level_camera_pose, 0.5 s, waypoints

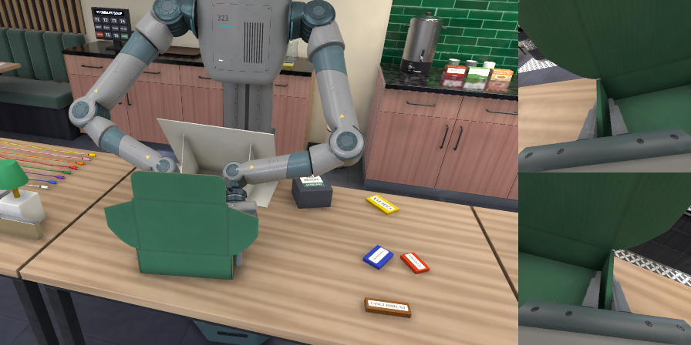R -292 693 755, -12 61 -78, -99 -14 4, 17. L -45 688 738, 3 58 -82, -99 13 6, 19. Base. Camera 724, 2 48 87, 100 -4 0
R427673439488561422401486504017 L489672435503558418401513506019 B500500500

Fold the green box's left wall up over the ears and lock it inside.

R426670438487565425401486506040 L489675433505554416401514503015
